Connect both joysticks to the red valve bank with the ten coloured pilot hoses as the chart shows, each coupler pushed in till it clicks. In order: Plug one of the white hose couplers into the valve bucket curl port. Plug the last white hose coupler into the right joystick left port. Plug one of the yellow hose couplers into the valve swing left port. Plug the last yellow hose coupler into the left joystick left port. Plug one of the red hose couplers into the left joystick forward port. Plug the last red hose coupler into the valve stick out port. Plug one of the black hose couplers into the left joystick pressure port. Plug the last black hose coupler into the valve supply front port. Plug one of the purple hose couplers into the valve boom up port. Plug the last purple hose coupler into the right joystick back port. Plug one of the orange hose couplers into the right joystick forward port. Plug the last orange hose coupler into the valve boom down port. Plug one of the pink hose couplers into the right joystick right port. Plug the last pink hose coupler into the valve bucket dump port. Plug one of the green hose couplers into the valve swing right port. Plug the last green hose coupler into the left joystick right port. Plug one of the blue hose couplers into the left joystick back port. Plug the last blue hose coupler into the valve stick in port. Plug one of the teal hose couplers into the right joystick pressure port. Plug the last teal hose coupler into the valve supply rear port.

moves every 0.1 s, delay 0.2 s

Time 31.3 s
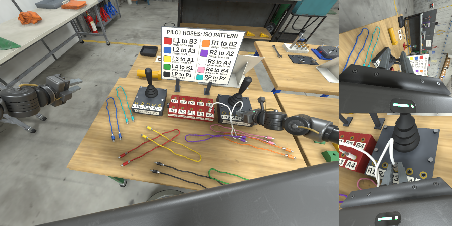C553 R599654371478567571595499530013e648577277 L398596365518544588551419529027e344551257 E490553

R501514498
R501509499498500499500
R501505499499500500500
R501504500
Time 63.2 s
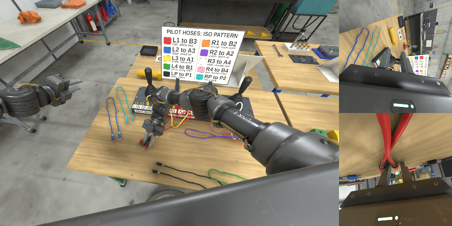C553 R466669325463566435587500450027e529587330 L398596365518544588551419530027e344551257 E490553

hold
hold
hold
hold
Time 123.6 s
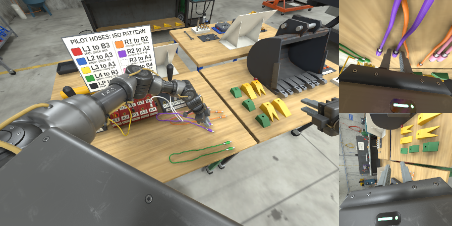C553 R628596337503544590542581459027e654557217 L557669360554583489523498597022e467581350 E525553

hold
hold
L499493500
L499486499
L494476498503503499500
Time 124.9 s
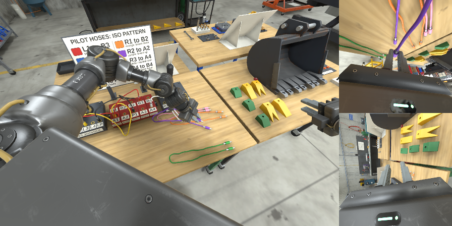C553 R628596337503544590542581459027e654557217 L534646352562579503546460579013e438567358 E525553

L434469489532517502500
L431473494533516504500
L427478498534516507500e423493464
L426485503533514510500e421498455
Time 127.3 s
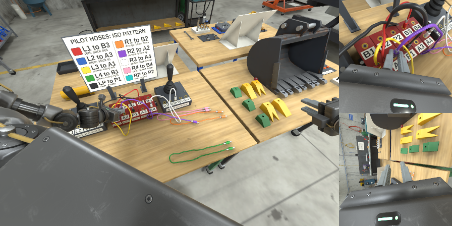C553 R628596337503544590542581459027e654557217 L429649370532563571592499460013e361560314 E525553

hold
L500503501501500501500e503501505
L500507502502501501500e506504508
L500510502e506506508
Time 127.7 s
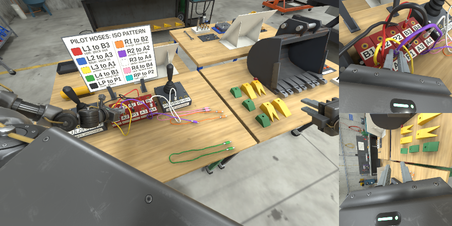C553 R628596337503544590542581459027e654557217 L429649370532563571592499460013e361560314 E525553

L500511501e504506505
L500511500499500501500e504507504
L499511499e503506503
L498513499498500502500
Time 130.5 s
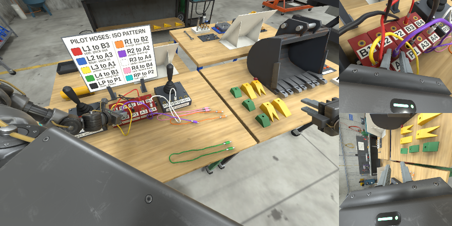C553 R628596337503544590542581459027e654557217 L430655370532562572591501459023e364564317 E525553

L487462471
L492452475499500499500
L503452484497500496500
L520462494494498490500
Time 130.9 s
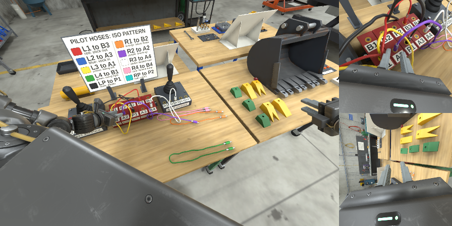C553 R628596337503544590542581459027e654557217 L426646362531563571591501459027e358557309 E525553

L537476500489496483500
L554489503483494477500
L564496503478493474500
L570499502474491473500
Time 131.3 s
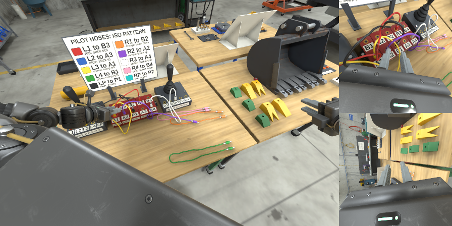C553 R628596337503544590542581459027e654557218 L432631358537564567592487462027e353549301 E525553

L571498502471488475500
L571499502469486478500e540517555
L571500502467484481500
L570502502467483484500
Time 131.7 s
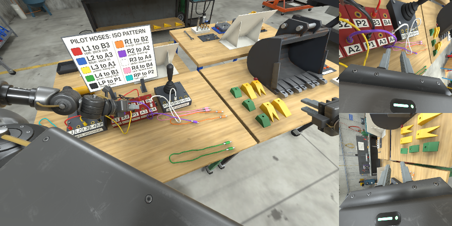C553 R628596337503544590542581459027e654557217 L458630359553567551583447484027e362557315 E525553

L571505501465481486500
L570509501464479489500
L569514501463478492500e571505545
L569518501463476494500
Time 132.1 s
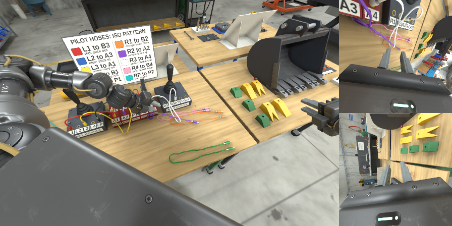C553 R628596337503544590542581459027e654557217 L485631360561572533567431528027e382562337 E525553

L568520502463475497500
L567521501463474500500
L564521501465474502500
L557522501469475504500
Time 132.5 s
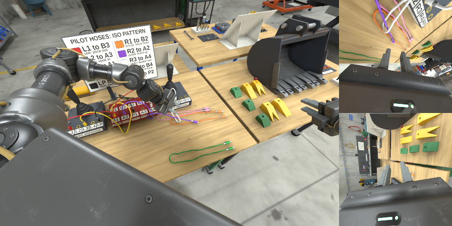C553 R628596337503544590542581459027e654557217 L512637361560579514545452576027e410565353 E525553

L545524501475479505500
L530529500484486504500e543515498
L516531500491492502500
L505527500
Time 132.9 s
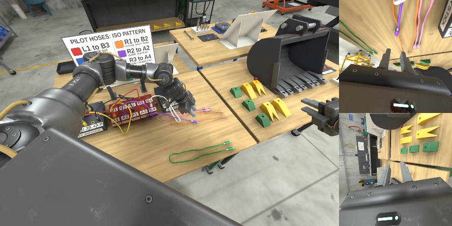C553 R628596337503544590542581459027e653557217 L534646362555584498517492598027e437571357 E525553

L500517501
hold
hold
L500500500
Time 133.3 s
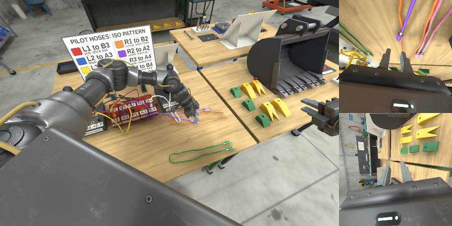C553 R628596337503544590542581459027e654557217 L539656362553584494510500600027e444577355 E525553

hold
hold
hold
L499507502499502496496
L497515503498504493500
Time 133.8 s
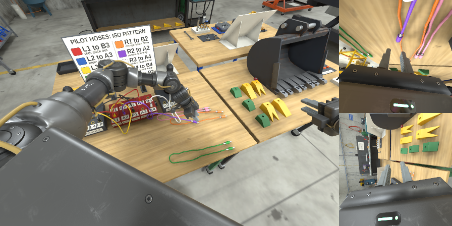C553 R628596337503544590542581459027e654557217 L539657362554584495510500600027e444577355 E525553

L495520503498504494500
L496519502
L497517501500500499500
L498514500
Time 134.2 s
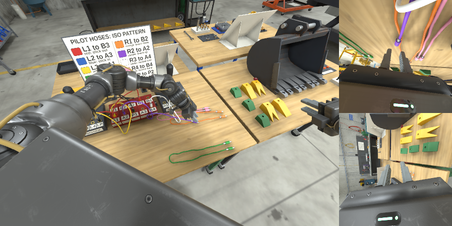C553 R628596337503544590542581459027e654557217 L538661363558581491513501599023e442581354 E525553

L498511500
L498507499
L499503500
hold
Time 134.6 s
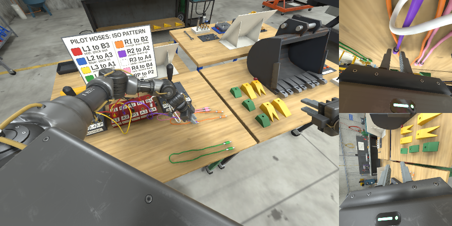C553 R628596337503544590542581459027e654557217 L537667363559580491514501599023e441585352 E525553

L500500500500500500477
hold
hold
hold
hold
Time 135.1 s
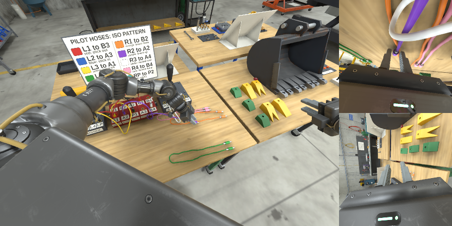C553 R628596337503544590542581459027e654557217 L537668363559580491514501599023e442585352 E525553

hold
hold
hold
L500495500
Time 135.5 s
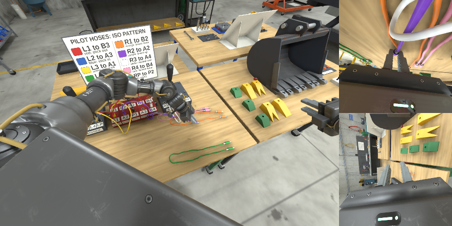C553 R628596337503544590542581459027e654557217 L537668363559580491514501599013e442585352 E525553

L500488500501500500500
L499478502503502501500
L498471504506504503500
L497466509512508506500e503467511
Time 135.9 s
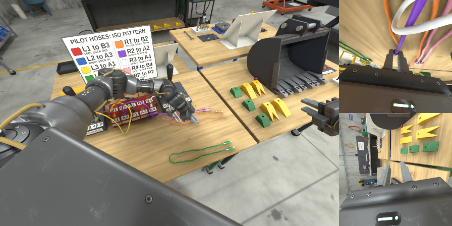C553 R628596337503544590542581459027e654557217 L537666363559580492513501599013e441584352 E525553

L496463512517512509500e508460512
L493460516523517512500e513452512
L490458518526520515500
L487458520528522517500
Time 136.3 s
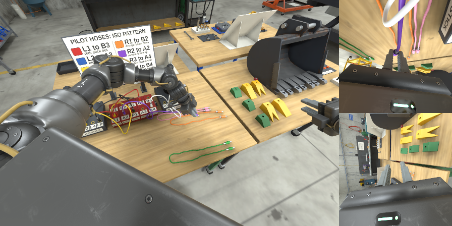C553 R628596337503544590542581459027e654557217 L536654366553585498523488596013e442573356 E525553

L485461520527523518500
L481466520526524519500
L477472520525523520500
L471480519525524521500
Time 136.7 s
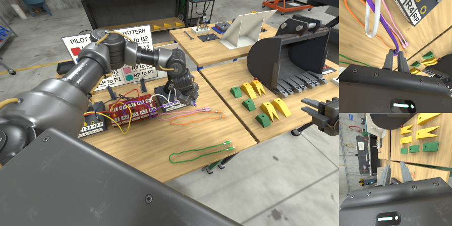C553 R628596337503544590542581459027e654557217 L531638373537591517554464576013e447554359 E525553

L466486519525524522500
L462493518523524523500e505478498
L459497518523523524500
L458503518522523524500
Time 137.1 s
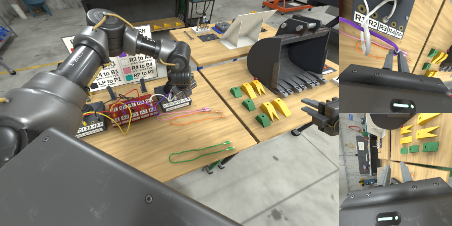C553 R628596337503544590542581459027e654557217 L519629382519589541586465537013e450542359 E525553

L459510518520521523500
L466522519515516519500
L475532518511511514500e497526502
L486538517507507509500e494537502
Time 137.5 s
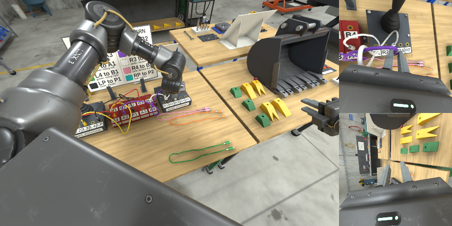C553 R628596337503544590542581459027e654557217 L503631389508579561599489502013e450538359 E525553

L494539515
L499531511
L500520506
L500510502
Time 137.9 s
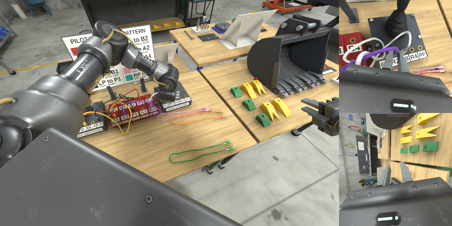C553 R628596337503544590542581459027e654557217 L498645395504574567600501493013e449550359 E525553

hold
hold
L500500500500500500500
hold
hold
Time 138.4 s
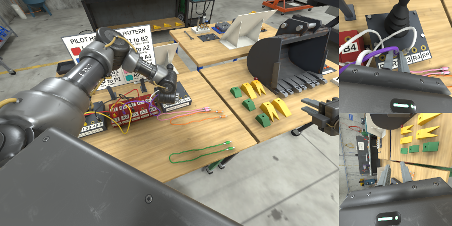C553 R628595337503544590542581459027e654557217 L498649396505574567600500493013e448554359 E525553

L500499500
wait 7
L500501500
L500504500499501501500
L500508500498501501500e496508500
L500510501e495512499
L499511500e495513499
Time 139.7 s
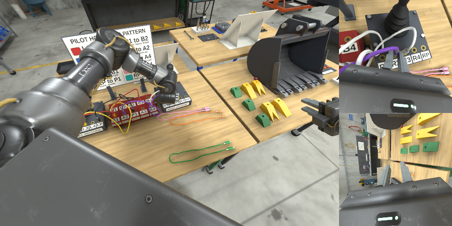C553 R628596337503544590542581459027e654557217 L498649396505574567600500493013e448555359 E525553

L499511500499501500500e496510499
L499512499
L499513499498501500500
L499514499497500501500
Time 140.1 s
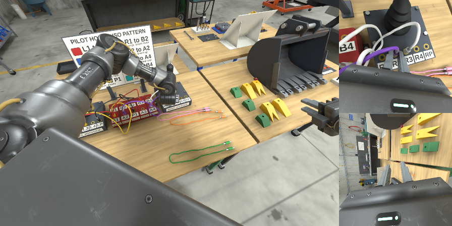C553 R628596337503544590542581459027e654557217 L498653396504575566600501492013e447559359 E525553

L499516499
L499517499
L499513499
L499511499
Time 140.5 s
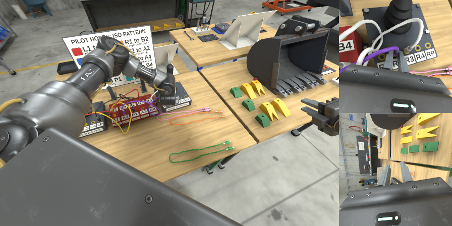C553 R628596337503544590542581459027e654557218 L498655397504575565600501492013e447561360 E525553

L499507499498501500500
L500502500499501500500
hold
L500501500
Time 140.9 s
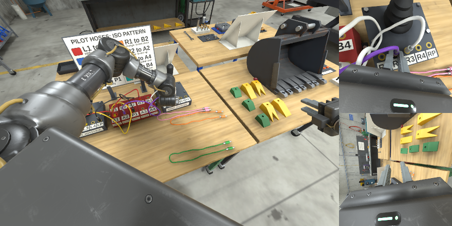C553 R628596337503544590542581459027e654557218 L498656397504575566600501492013e447561359 E525553

hold
hold
hold
L500501500500500500510
hold
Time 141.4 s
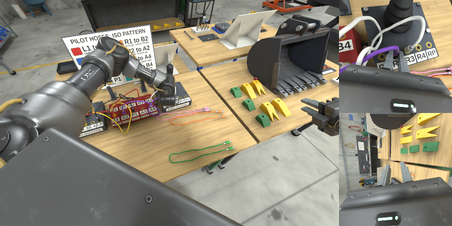C553 R628596337503544590542581459027e654557217 L498655396505575566600501492013e447561359 E525553

hold
hold
L500497497
L500491492
L499480484500500500504
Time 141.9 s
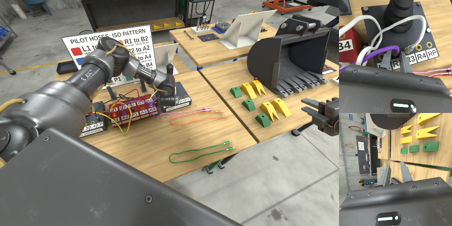C553 R628596337503544590542581459027e654557217 L498656396505575566600501492023e447561359 E525553

L498466476
L499454474499499499500e503471501
L501448479499498498500e507461501
L508453487497494495500e512457499
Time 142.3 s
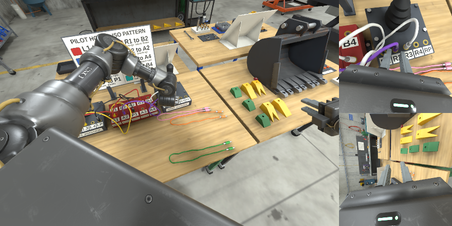C553 R628596337503544590542581459027e654557217 L498649390505575565600501492024e446557359 E525553

L518467494494489489500e511469499
L529482498491482481500e509485499
L541492500487476474500
L548497500484473470500
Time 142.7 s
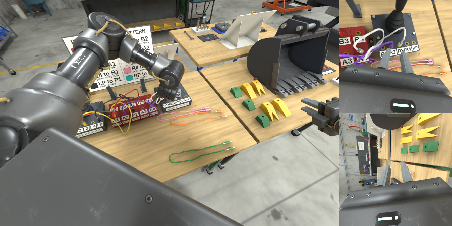C553 R628596337503544590542581459027e654557217 L501632385506577563600493499027e449543359 E525553

L553499499482472468500
L554501499481471468500
L556503499480471468500
L556506499479473468500
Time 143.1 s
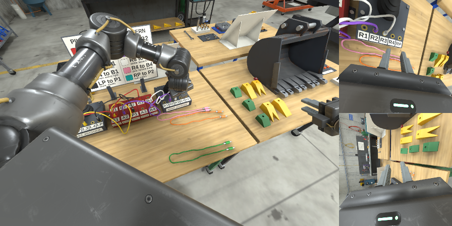C553 R628596337503544590542581459027e654557217 L518629384517584551585461536027e451545359 E525553

L557510499478474469500
L557513500477476470500
L559515499475477470500
L559516499474479471500
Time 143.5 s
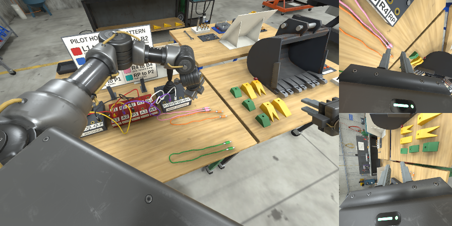C553 R628596337503544590542581459027e654557217 L537631384534586539549449570027e454556358 E525553

L560517499473481473500
L557520499473484475500
L550526499476488479500
L536533499482492485500
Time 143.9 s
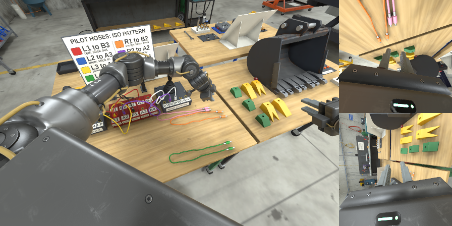C553 R628596337503544590542581459027e654557217 L560637384556579524507466594027e462572354 E525553

L523539499488496491500
L511537499494498495500
L504529500
L501518500
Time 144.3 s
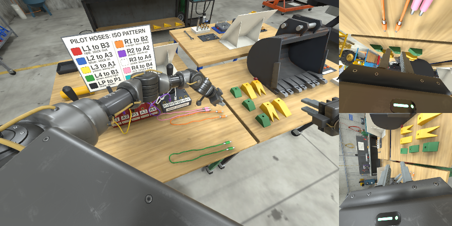C553 R628596337503544590542581459027e654557217 L577647384572569512487497599027e476584346 E525553

L500508500
hold
hold
hold
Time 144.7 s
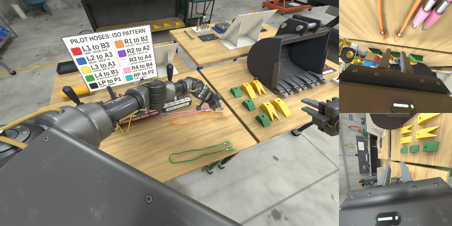C553 R628596337503544590542581459027e654557217 L579657384574567510486500599027e481588341 E525553

L502505490
L504511480
L506516472500499500500
L505516474
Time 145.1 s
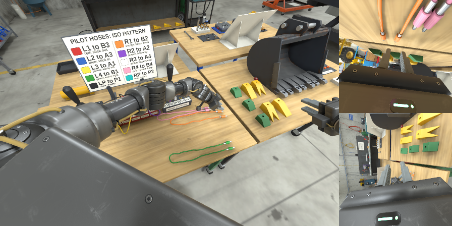C553 R628596337503544590542581459027e654557217 L579658384574567510486500599027e481588341 E525553

L503517483
L501518493
L500515499
L500511500
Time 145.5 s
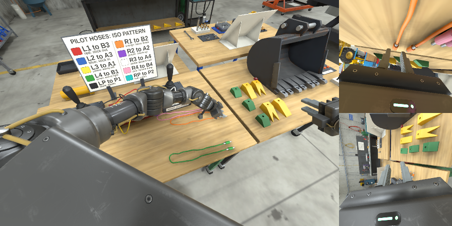C553 R628596337503544590542581459027e654557217 L581663374573567511485500599027e478595339 E525553

L500505500
hold
L500502500500500500473
hold
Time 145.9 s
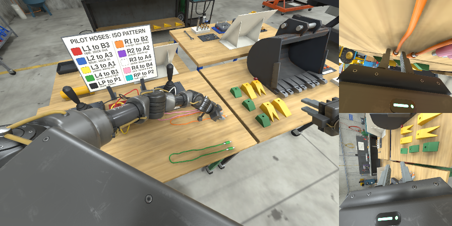C553 R628596337503544590542581459027e654557217 L581668373574567511485500599027e481596336 E525553

L500502500500500501500
hold
hold
hold
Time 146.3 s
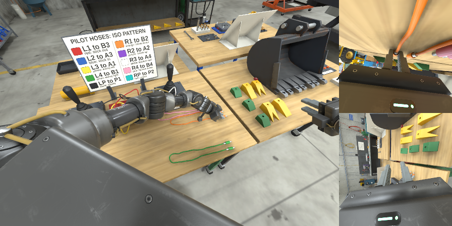C553 R628595337503544590542581459027e654557217 L582668374574567511485500599013e481596337 E525553

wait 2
L500496500
L499489500e492492509
L494477502504502502500e483487517
L486470503508505504500e475482522
L473467505515511509500
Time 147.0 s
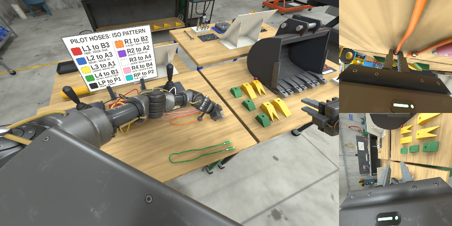C553 R628596337503544590542581459027e654557217 L581668373573567511485500599013e480595338 E525553

L461467507522516514500
L451466510527520518500
L445464511530523521500
L441464511531526523500
